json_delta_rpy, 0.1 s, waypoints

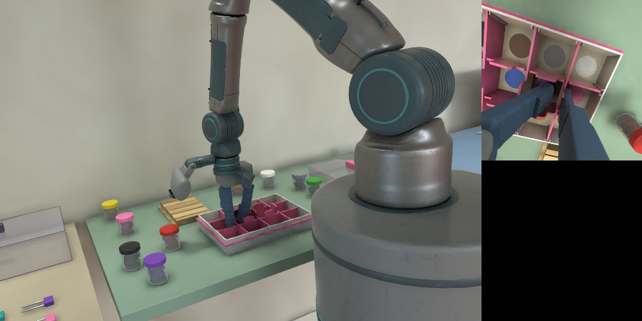R 462 101 32, 0 1 -100, 8 100 1, 16. Base. Camera -428 563 482, 84 -47 -28, -51 -85 -10

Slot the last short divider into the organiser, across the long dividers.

{"arm": {"position": {"x": 0.3, "y": 0.7, "z": 2.0}, "rotation": {"roll": 0.2, "pitch": 0.4, "yaw": 0.0}, "grip": 0.08}}
